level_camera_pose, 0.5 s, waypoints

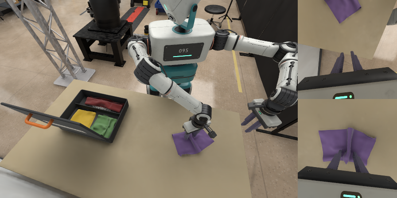R 227 756 304, 0 100 0, -94 0 -33, 46. L 505 663 312, 1 100 0, -11 0 99, 28. Base. Camera 780, -2 79 61, 100 2 0
R557689326500600500406500467046 L626666328501600500489500599028 B500500500

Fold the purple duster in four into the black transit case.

R559690319500600500405500469046
